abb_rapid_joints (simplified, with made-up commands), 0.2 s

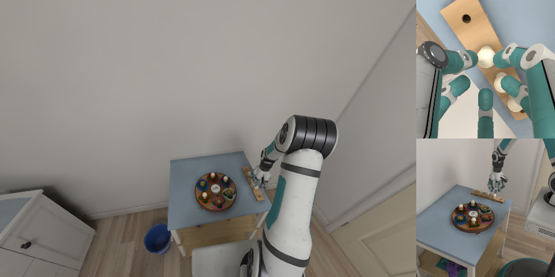R joints 26 33 114 0 33 -36, 492 -210 91, 0 0 -100, 98 17 0, 37, tips 0 -27 146, 25 -8 146, 15 21 147, -15 21 146, -25 -8 146. Torso joints 676. Base. Camera 27 175 873, 77 -10 -63, -13 -99 0
MoveAbsJ [26.0,32.6,113.9,0.2,33.4,-36.3], v10, fine, tool0;
g_MoveTo 36.8;
Set_thumb [0.0,-26.8,146.3];
Set_index [25.1,-7.8,146.4];
Set_middle [15.1,21.4,146.6];
Set_ring [-15.3,21.2,146.0];
Set_little [-24.7,-8.4,146.2];
Set_torso [675.9];
Set_base [0.0,0.0,0.0];

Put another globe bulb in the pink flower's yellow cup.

MoveAbsJ [26.0,33.8,113.6,0.2,32.5,-36.2], v50, fine, tool0;
g_MoveTo 37.0;
Set_thumb [0.0,-26.9,146.3];
Set_index [24.8,-7.3,146.3];
Set_middle [14.9,21.7,146.6];
Set_ring [-15.4,20.8,145.9];
Set_little [-25.7,-8.3,146.2];
